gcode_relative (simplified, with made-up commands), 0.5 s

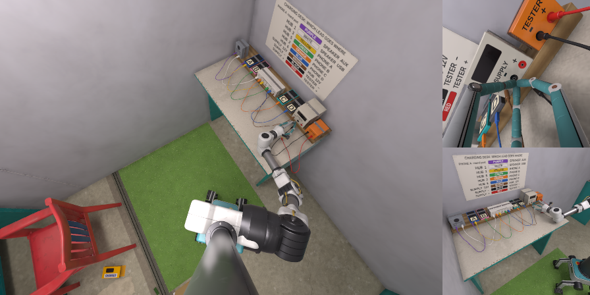R 733 -335 59, 72 -66 -23, -17 16 -97, 0, tips 0 -5 200, 5 3 200, -5 4 200. Base. Camera 30 -1 1142, 35 10 -93, 24 -97 -1

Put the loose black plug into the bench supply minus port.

G91 G1 X-22.0 Y12.5 Z-1.2 A10.3 B11.6 C6.2 S24.4
M100 (thumb) 0.0 -16.3 1.6
M100 (index) 15.1 8.1 2.2
M100 (middle) -15.7 9.3 1.8
